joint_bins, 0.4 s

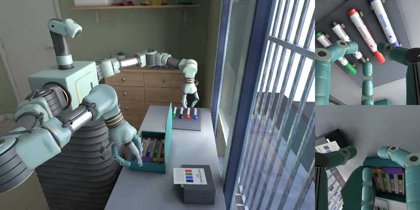R joints 100 69 -84 137 -131 110 77, 408 -302 159, 34 0 -94, -66 71 -24, 39, tips 0 -28 146, 24 14 146, -24 14 146. L joints 98 43 -103 76 -114 101 -1, 580 325 75, 0 1 -100, 100 -3 0, 36, tips 0 26 146, 23 -13 146, -22 -13 146. Torso joints 262. Base. Camera 573 -820 626, -14 89 -44, 99 15 -2

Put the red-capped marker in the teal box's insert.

128 128 128 128 128 128 128 71 128 128 128 128 128 128 128 128 128 124 129 129 130 127 124 131 65 128 128 128 128 128 128 128 128 128 128 128 128 128
